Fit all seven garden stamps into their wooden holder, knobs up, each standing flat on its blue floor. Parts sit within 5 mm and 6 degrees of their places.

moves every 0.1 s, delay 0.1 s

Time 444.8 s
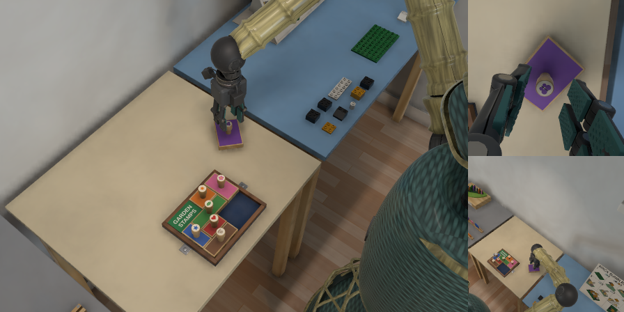C554 R497769479500600500583500555044e596654517

R499518499500500500487
R499520499e490507503
R500515499
R501509500
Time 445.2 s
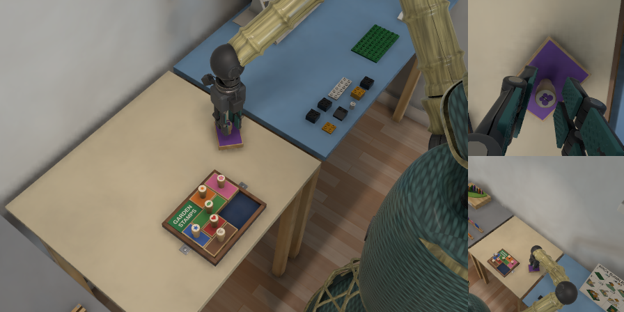C554 R496775479500600500583500555031e592656517

R500504499
hold
R500500500
R500500500500500500478
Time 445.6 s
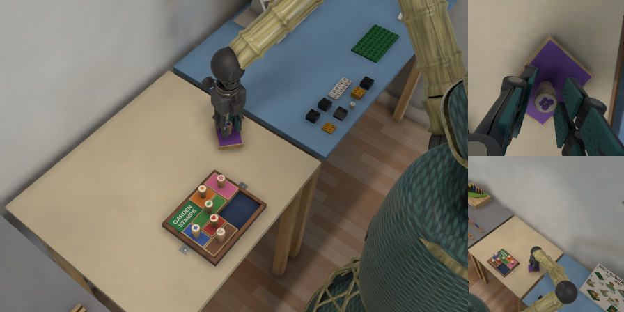C554 R496777479500600500583500555031e591657517

hold
hold
hold
hold
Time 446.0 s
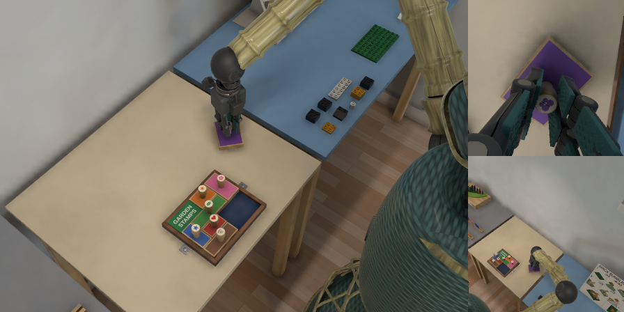C554 R496777479500600500583500555018e591657517

hold
R501489494500504500500
R502477485500509500500
R503469471500513500500e505478479
R504468459500516500500e502474472
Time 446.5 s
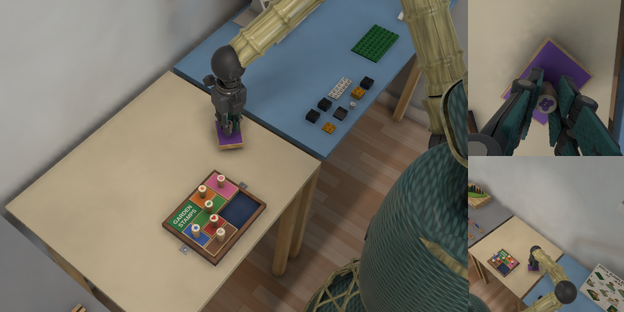C554 R497773476500600500587500550018e592653515

R504471452500518500500e499472466
R505474449500518500500e497472463
R506478447500518499500e496474461
R506482447499518499500e495475459
